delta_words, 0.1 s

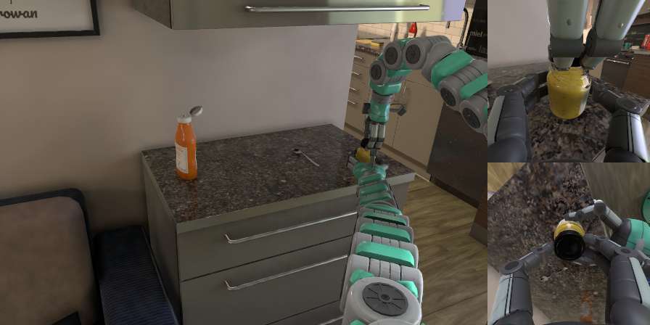R 410 482 1161, -2 98 17, -1 17 -99, 41, tips 0 -29 145, 12 28 146, -12 29 147. L 409 539 1168, 16 -3 99, 99 5 -16, 50, tips 0 34 145, 12 -33 146, -12 -34 147. Camera 589, 1 44 90, 100 -2 0

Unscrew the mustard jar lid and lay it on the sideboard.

R right 1 up 2 near 1 ccw 1 close 15t500531487i500475492m500474492 L right 1 up 1 tipaway 0 close 15t500469490i500526492m500527493
